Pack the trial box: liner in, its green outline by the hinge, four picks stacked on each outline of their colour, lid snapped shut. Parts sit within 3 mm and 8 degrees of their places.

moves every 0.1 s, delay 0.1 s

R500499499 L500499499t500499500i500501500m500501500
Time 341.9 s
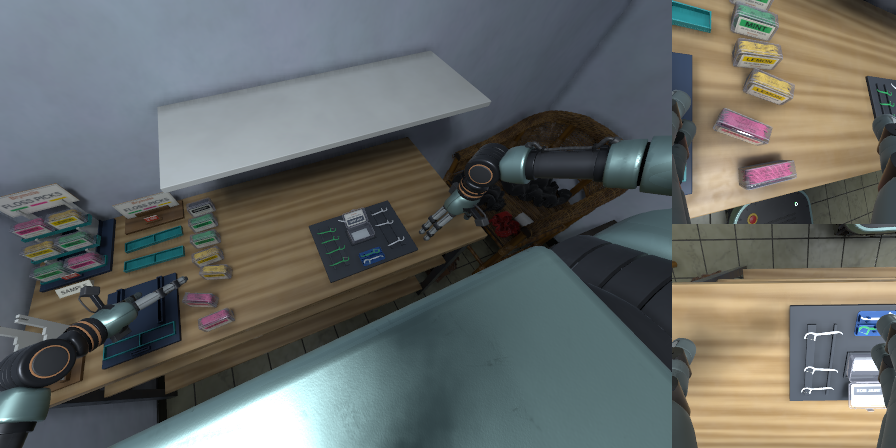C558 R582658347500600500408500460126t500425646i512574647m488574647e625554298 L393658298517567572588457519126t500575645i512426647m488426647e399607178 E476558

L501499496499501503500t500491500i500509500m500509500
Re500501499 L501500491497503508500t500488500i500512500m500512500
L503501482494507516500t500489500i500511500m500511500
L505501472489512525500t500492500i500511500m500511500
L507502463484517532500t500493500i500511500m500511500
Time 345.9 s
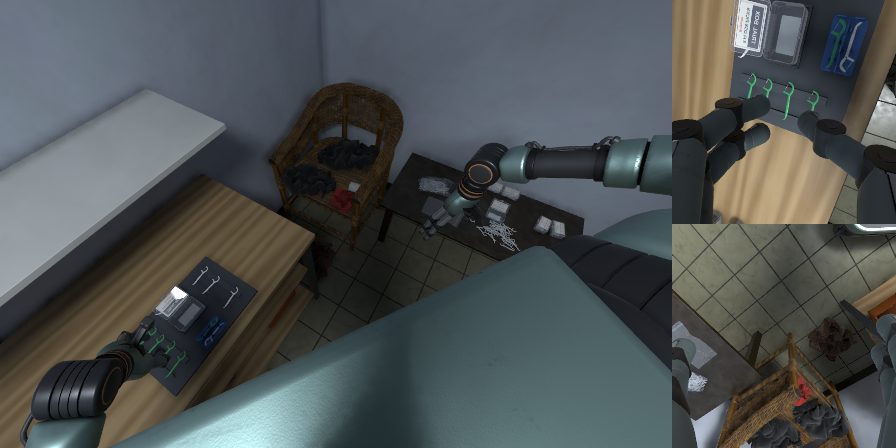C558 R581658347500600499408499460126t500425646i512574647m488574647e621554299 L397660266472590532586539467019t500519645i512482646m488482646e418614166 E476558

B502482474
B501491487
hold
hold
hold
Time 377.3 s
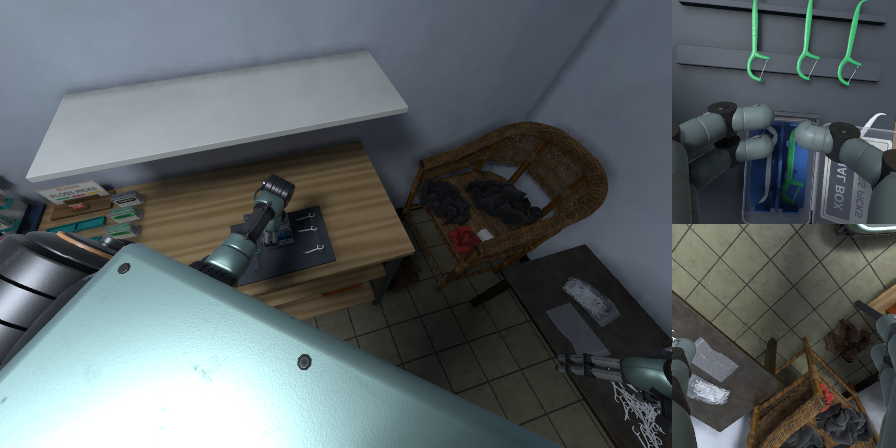C558 R640658251500600500409500540126t500425646i512574647m488574647e634553186 L439693354468594491469498595013t500516629i512486631m488486631e437626287 E524558

L453502468507498477500
L466501476505498481500
L477500485503499487500
L489500493501500493500
hold
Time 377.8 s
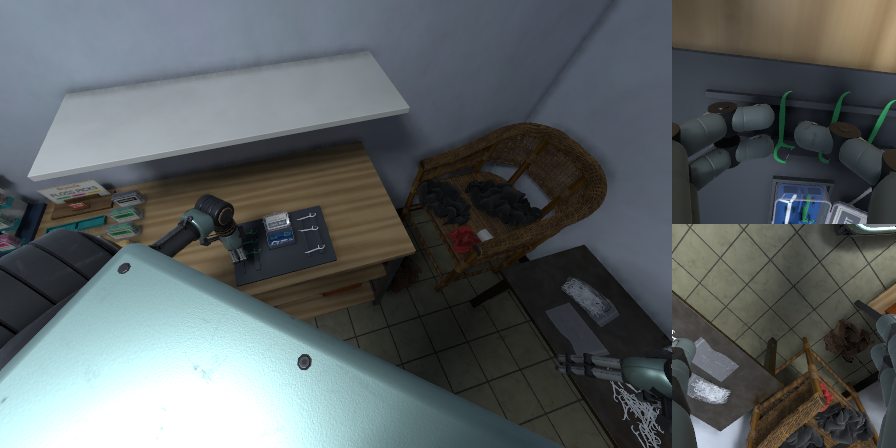C558 R641658251500600500409500541126t500425646i512574647m488574647e635553187 L423695342499600500467500594013t500516630i512486631m488486631e397610273 E524558

hold
hold
hold
hold
L502507500
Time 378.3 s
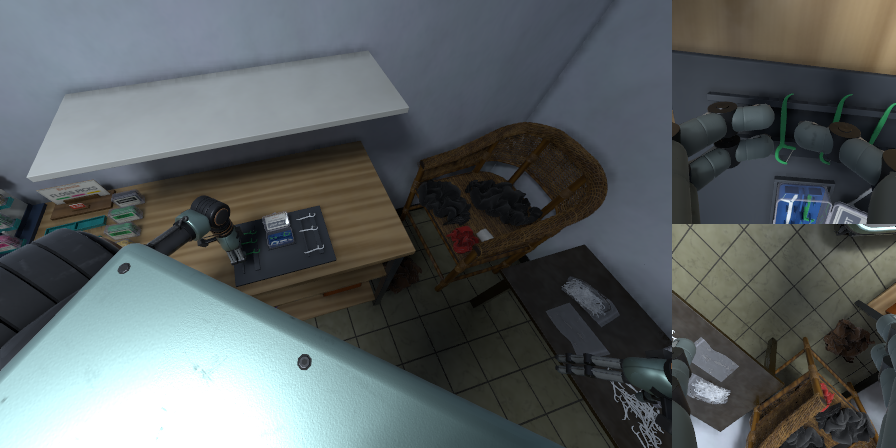C558 R641658251500600500409500540126t500425646i512574647m488574647e635553187 L422695342500600500467500594013t500516630i512486631m488486631e395608273 E524558

L505515500
L504517500
L502514500
L500508499
hold
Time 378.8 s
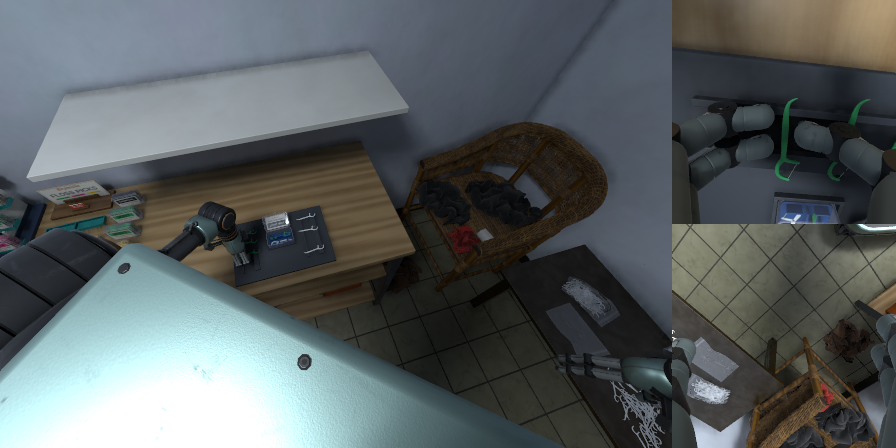C558 R641658251500600500409500540126t500425646i512574647m488574647e634553186 L424702342500600500467500594013t500516629i512486631m488486631e400613272 E524558

hold
Lt500495500i500504500m500505500
Lt500494500i500505500
Li500505500m500505500
Lt500496500i500505500m500506500
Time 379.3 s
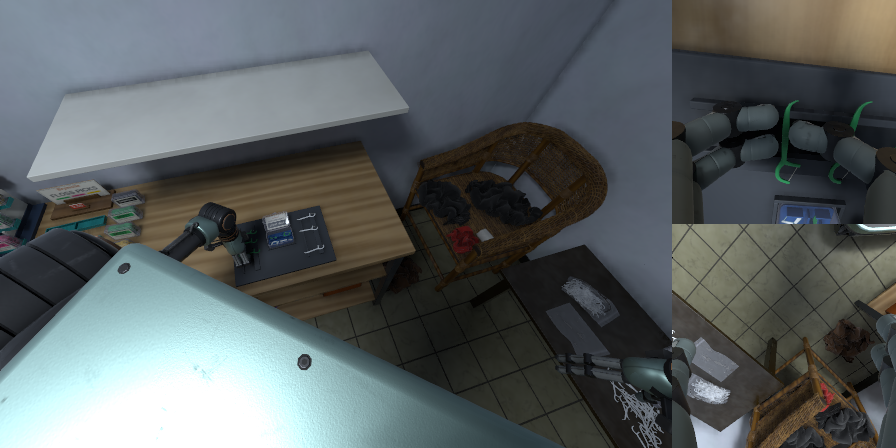C558 R641658251500600500409500541126t500425646i512574647m488574647e634553186 L424702342500600500467500594003t500510630i512490631m488490631e401614272 E524558

Lt500497500i500505500m500505500
Lt500496500i500505500m500504500
L500499499t500500499i500500499m500501499
L500493499t500498497i500501498m500503497
L501484500i500501498
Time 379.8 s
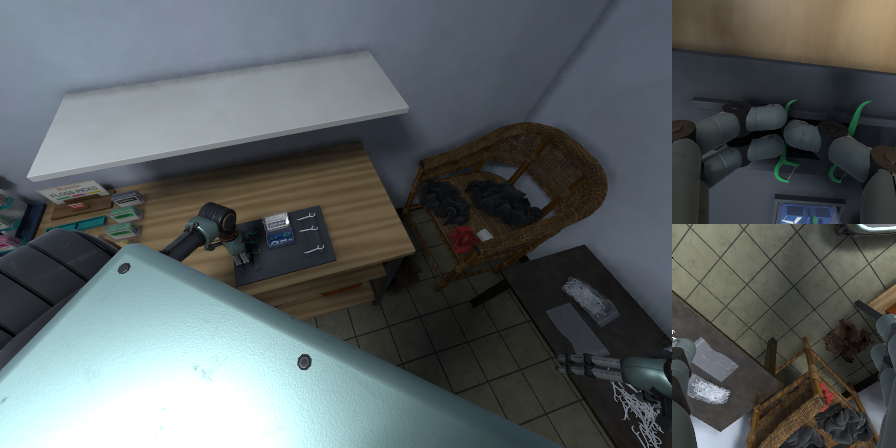C558 R641658251500600500409500540126t500425646i512574647m488574647e635553187 L424702342500600500467500594000t500509630i512493631m488493632e401614272 E524558

L505473503500500503500t500497498i500502499m500504498
L512467506498500507500
L523476514496501513500
L535488521495502518500
L544496524493502521500
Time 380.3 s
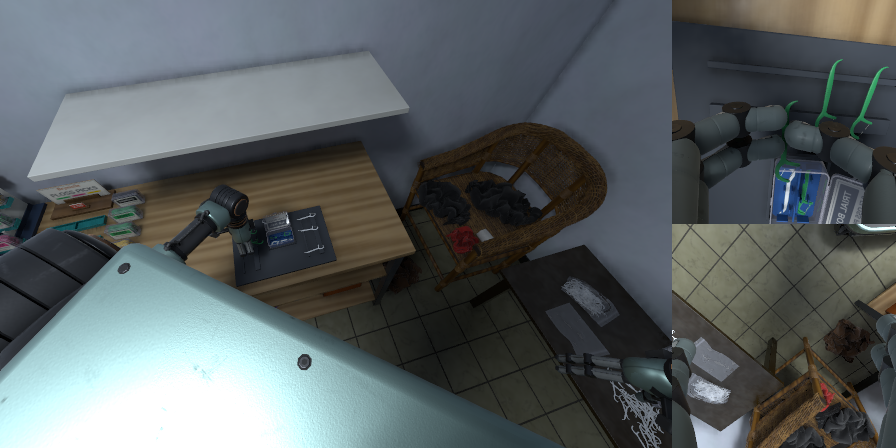C558 R641657251500600500409500541126t500425646i512574647m488574647e635553187 L433689348483598496468499595000t500509629i512494630m488493631e414620278 E524558

L546499524492502522500
L543499521493502520500
L530499514495502514500
L515500507498501508500
L504500502
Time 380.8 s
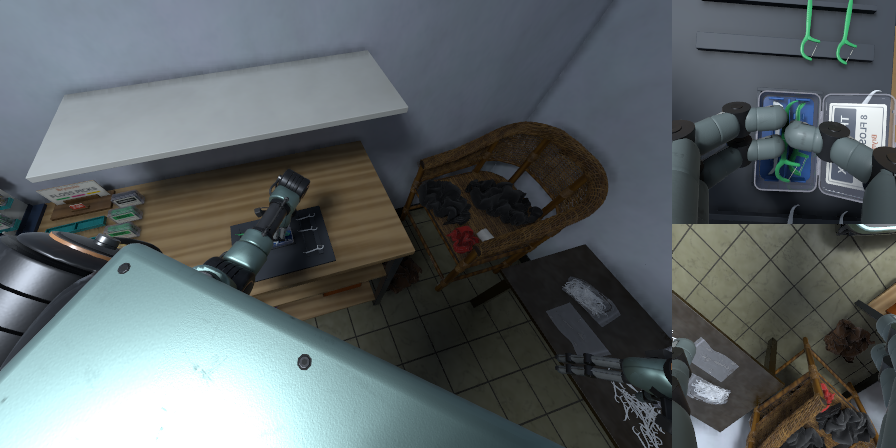C558 R640658251500600500409500540126t500425646i512574647m488574647e633553186 L448689356456589487471500596000t500509629i512494630m488493631e445626289 E524558

hold
hold
hold
hold
hold
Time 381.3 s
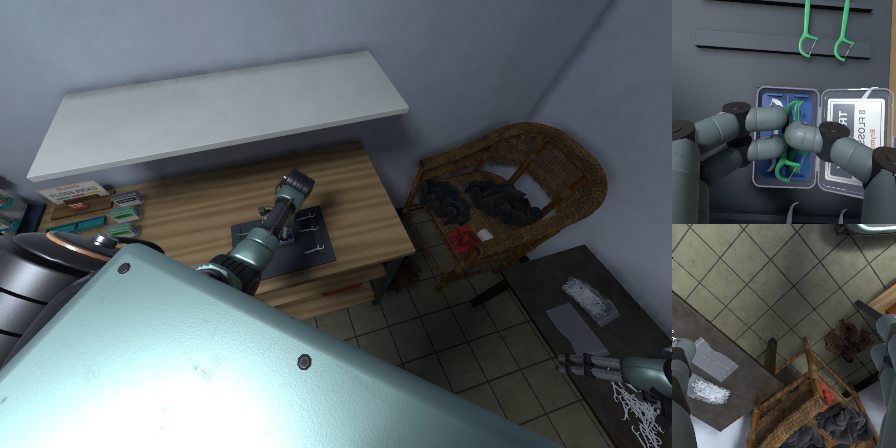C558 R641658251500600500409500540126t500425646i512574647m488574647e634553186 L450689357455588487471499596000t500509629i512494630m488493631e449625291 E524558

L500500499
hold
hold
hold
L497503503499501499500
L496508506
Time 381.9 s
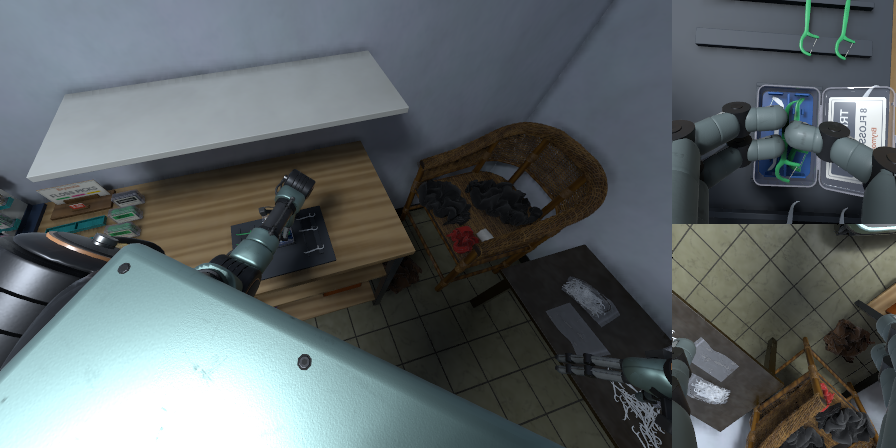C558 R641658251500600500409500540126t500425646i512574647m488574647e634553186 L450689357455588487471499596000t500509629i512494630m488493631e449625291 E524558

L496511507500501499500
L497512506
L498510504
L499508501
L500504499
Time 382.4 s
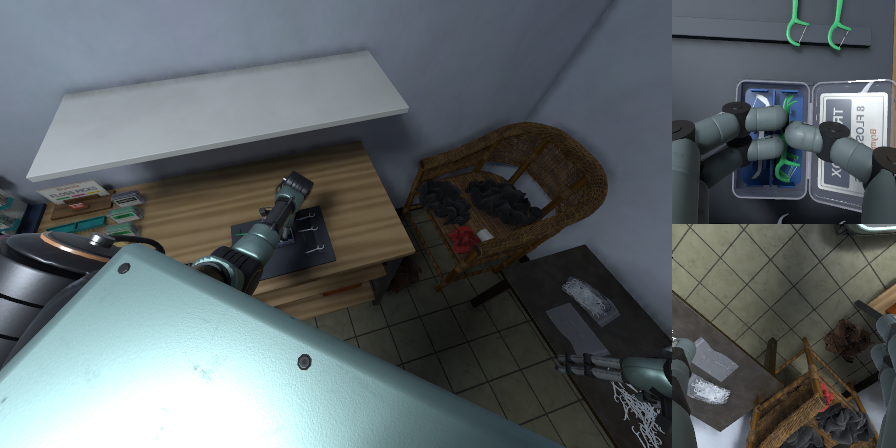C558 R641658251500600500409500540126t500425646i512574647m488574647e634553186 L449695360456589487472500596000t500509629i512494630m488493631e450624294 E524558

L500501499500500499500t500497499i500501500m500503498
Lt500499500m500501500
Lt500501500i500499500m500499500
Lt500503500i500497500m500498500
Lt500504500i500496500m500496500
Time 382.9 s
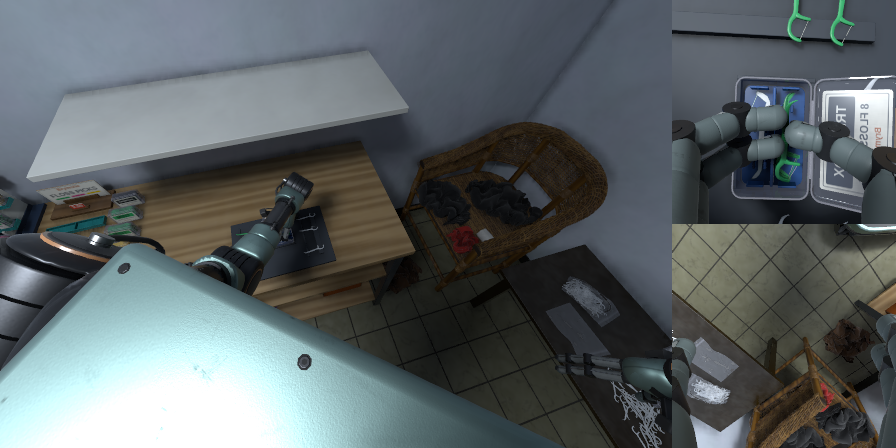C558 R641658251500600500409500540126t500425646i512574647m488574647e634553186 L449696360456589487472501596000t500510630i512493630m488493631e450624295 E524558

Lt500505500i500493500m500492500
hold
Lm500496500
hold
hold
hold
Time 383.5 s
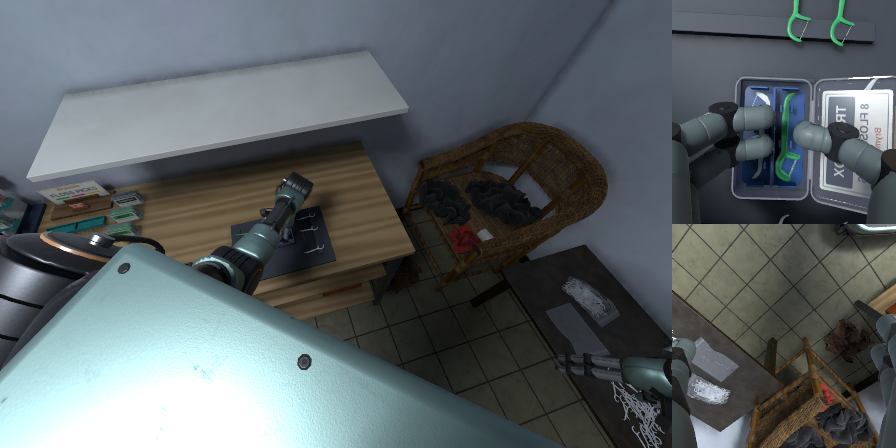C558 R641658251500600500409500540126t500425646i512574647m488574647e634553186 L449696360456589487472501596012t500515630i512486630m488486631e450624295 E524558

hold
L499498500
L499497500
L499495499
L499493499
L499492499
hold
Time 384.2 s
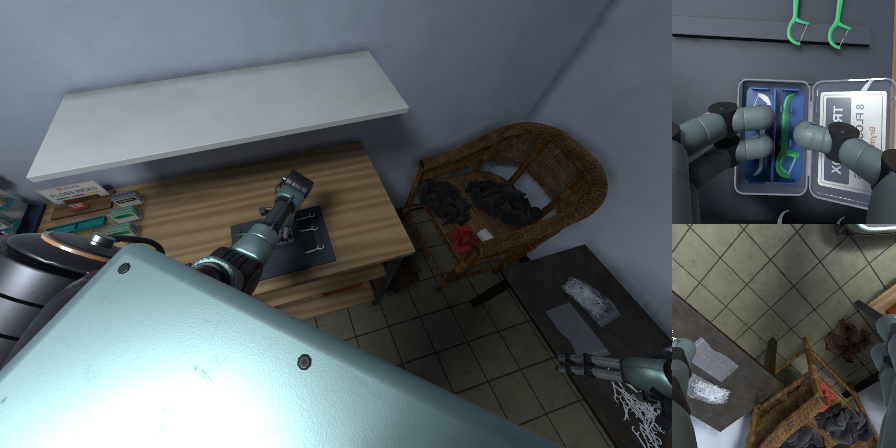C558 R641658251500600500409500540126t500425646i512574647m488574647e634553186 L449693360456589487472501596012t500515630i512486630m488486631e449624294 E524558

hold
L499499500
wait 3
L498499500
hold
hold
L499499499
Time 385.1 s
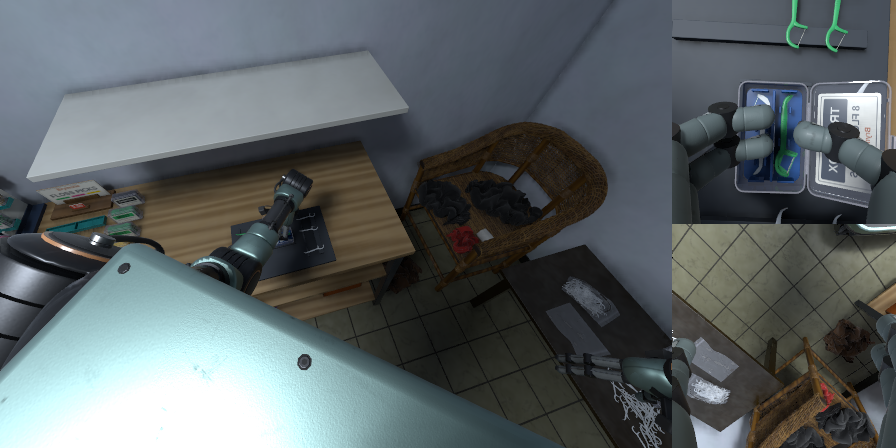C558 R641658251500600500409500540126t500425646i512574647m488574647e634553186 L449693360456589487472501596012t500515630i512486630m488486631e449624294 E524558

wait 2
L491500497501500497500
L480501495502500493500
L463502491504500486500
L450502488506500480500
L444502486507501477500
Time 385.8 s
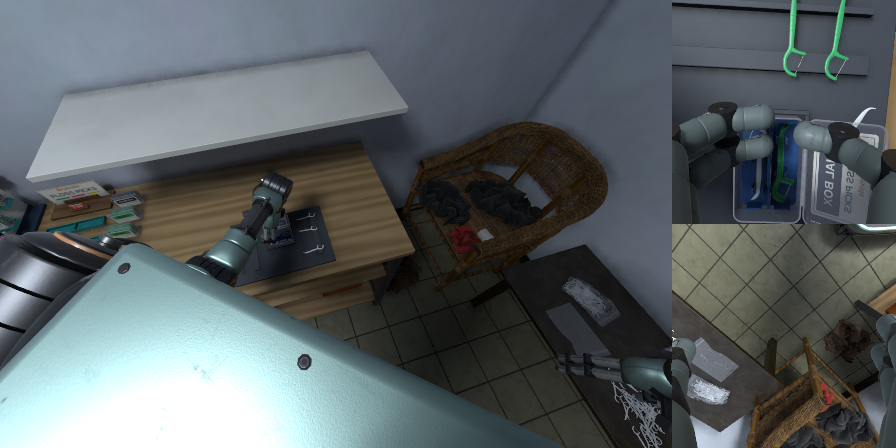C558 R640658251500600500409500540126t500425646i512574647m488574647e634553186 L438693357469595491472500596012t500515630i512486630m488486631e436625289 E524558

L446502487507501477500
L458501490505500482500
L475500494503500488500
L489500497
hold
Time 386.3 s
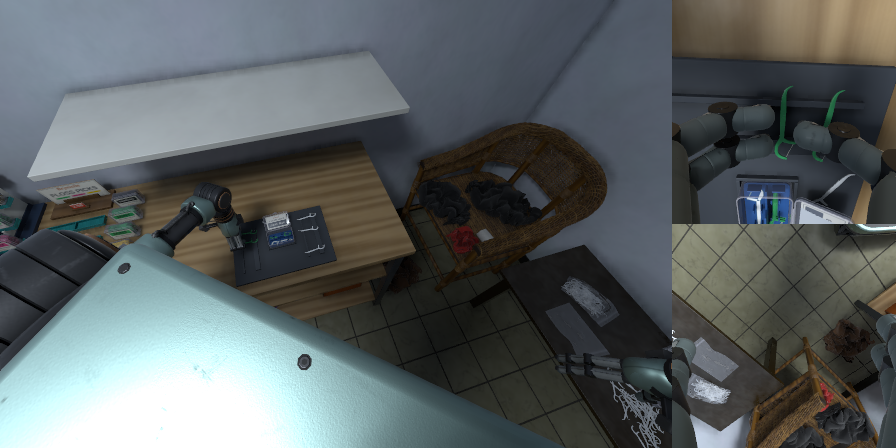C558 R641658251500600500409500541126t500425646i512574647m488574647e635553187 L419695353499600500473500596012t500515630i512486630m488486631e401612280 E524558

hold
hold
hold
L499499499
L500503499
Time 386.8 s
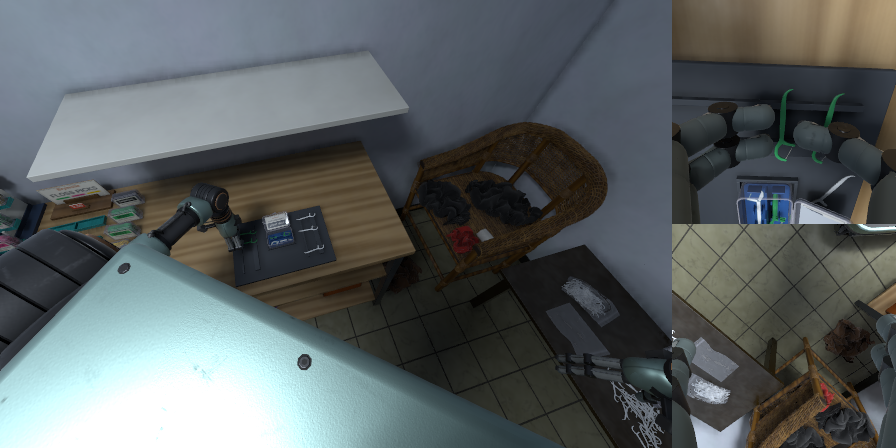C558 R641658251500600500409500540126t500425646i512574647m488574647e635553186 L419695353500600500473500596012t500515630i512486630m488486631e400611280 E524558

L500511498
L501517498
L500517498
L500512499
hold
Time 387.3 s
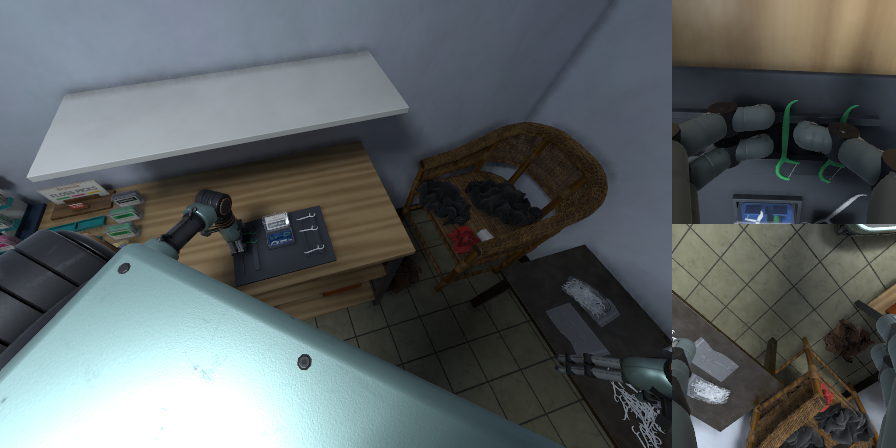C558 R641658251500600500409500540126t500425646i512574647m488574647e634553186 L419701352500600500473500596012t500515630i512486630m488486631e403614280 E524558

hold
hold
L499500499t500494500i500504501m500506500
hold
Lt500494500i500505500m500506499
Lt500496500i500506500m500506500
